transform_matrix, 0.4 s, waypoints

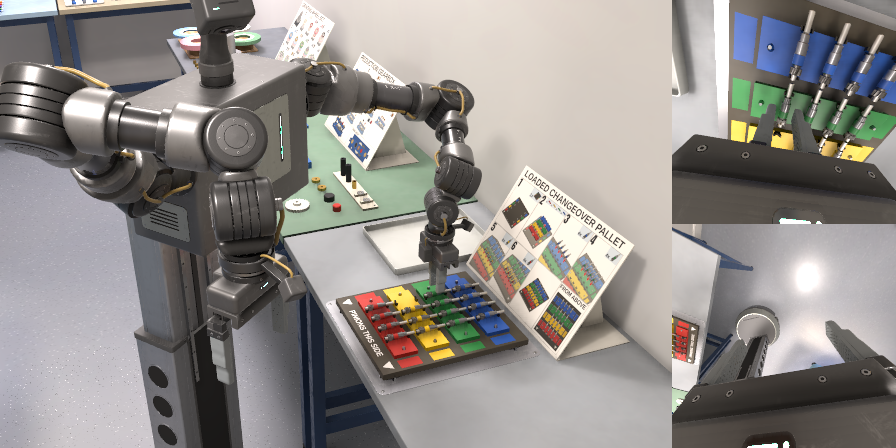R 452 -446 462, 0 0 -100, 0 -100 0, 110. L 367 355 73, 0 0 -100, 78 -62 0, 24. Base. Camera 977 -1086 1107, -46 74 -49, 85 52 -1
right matrix: 1.000 0.000 -0.001 0.452 0.000 -1.000 0.000 -0.446 -0.001 0.000 -1.000 0.462; gripper: 0.110
left matrix: 0.621 0.783 0.004 0.367 0.783 -0.621 0.004 0.355 0.005 0.001 -1.000 0.073; gripper: 0.024
base: 0.000 0.000 0.000

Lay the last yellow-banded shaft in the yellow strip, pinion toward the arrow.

right matrix: 1.000 0.000 0.000 0.452 0.000 -1.000 0.000 -0.446 0.000 0.000 -1.000 0.462
left matrix: 0.048 0.999 -0.007 0.332 0.999 -0.048 0.003 0.454 0.002 -0.007 -1.000 0.095
